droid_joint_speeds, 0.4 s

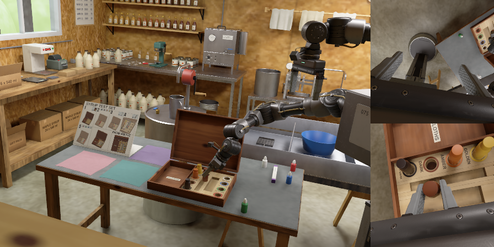R joints 42 62 -59 88 -50 -48 -45, 549 -572 102, 42 -38 -82, -67 -74 0, 29. L joints 159 -17 -138 70 -17 83 -152, 452 -70 653, 0 0 -100, 0 -100 0, 110. Torso joints 859. Base. Camera 1311 874 924, -38 -87 -32, -92 38 6

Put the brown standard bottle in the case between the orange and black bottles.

[0.07, -0.08, -0.02, -0.31, 0.15, 0.14, -0.26, 0.76, 0.00, 0.00, 0.00, 0.00, 0.00, 0.00, 0.00, 0.00, 0.000, 0.000, 0.000, 0.000]
